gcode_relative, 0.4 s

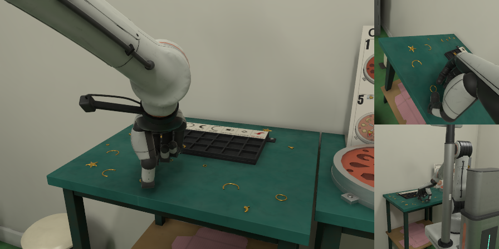R 470 72 855, -3 6 -100, 77 64 1, 11, tips 24 43 155, 25 90 156, 9 62 105, -14 57 94, -30 56 85. Base. Camera 16 -345 1198, 78 53 -34, 56 -83 -2

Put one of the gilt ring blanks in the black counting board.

G91 G1 X-1.2 Y4.1 Z-7.4 A-0.1 B0.1 C0.0 S11.0
